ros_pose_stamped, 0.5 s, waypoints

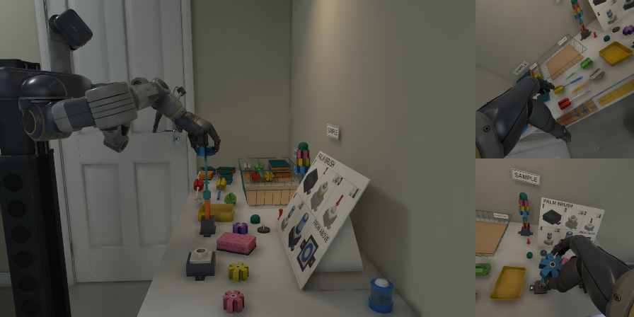R 496 -52 1046, 15 35 -92, 93 -37 1, 47, tips 14 16 124, 24 77 126, 6 78 125, -10 41 59, -22 40 54. L 292 407 1070, 0 0 -100, -100 0 0, 96, tips 15 12 123, 21 -106 124, 4 -106 125, -13 -107 122, -28 -104 102. Base. Camera 572 -1153 1204, 3 98 -17, 100 -3 -2
right_pose: {position: {x: 0.4960, y: -0.0523, z: 1.0461}, orientation: {x: -0.812, y: -0.550, z: -0.165, w: 0.103}}
right_gripper: {position: 0.0470}
right_thumb: {thumb_x: 0.0144, thumb_y: 0.0155, thumb_z: 0.1240}
right_index: {index_x: 0.0238, index_y: 0.0774, index_z: 0.1257}
right_middle: {middle_x: 0.0062, middle_y: 0.0776, middle_z: 0.1253}
right_ring: {ring_x: -0.0103, ring_y: 0.0409, ring_z: 0.0592}
right_little: {little_x: -0.0215, little_y: 0.0404, little_z: 0.0535}
left_pose: {position: {x: 0.2920, y: 0.4069, z: 1.0702}, orientation: {x: 0.707, y: -0.707, z: 0.001, w: 0.002}}
left_gripper: {position: 0.0960}
left_thumb: {thumb_x: 0.0150, thumb_y: 0.0120, thumb_z: 0.1231}
left_index: {index_x: 0.0211, index_y: -0.1056, index_z: 0.1242}
left_middle: {middle_x: 0.0040, middle_y: -0.1062, middle_z: 0.1253}
left_ring: {ring_x: -0.0126, ring_y: -0.1069, ring_z: 0.1215}
left_little: {little_x: -0.0281, little_y: -0.1044, little_z: 0.1022}
base: {forward: 0.0000, left: 0.0000, turn_left: 0.000}

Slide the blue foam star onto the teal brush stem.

right_pose: {position: {x: 0.4957, y: -0.0522, z: 1.0135}, orientation: {x: -0.812, y: -0.550, z: -0.165, w: 0.103}}
right_gripper: {position: 0.0330}
right_thumb: {thumb_x: 0.0154, thumb_y: 0.0209, thumb_z: 0.1241}
right_index: {index_x: 0.0234, index_y: 0.0738, index_z: 0.1254}
right_middle: {middle_x: 0.0062, middle_y: 0.0746, middle_z: 0.1246}
right_ring: {ring_x: -0.0097, ring_y: 0.0403, ring_z: 0.0594}
right_little: {little_x: -0.0210, little_y: 0.0404, little_z: 0.0535}
left_pose: {position: {x: 0.2918, y: 0.4067, z: 1.0703}, orientation: {x: 0.707, y: -0.707, z: 0.001, w: 0.001}}
base: {forward: 0.0000, left: -0.0002, turn_left: 0.000}
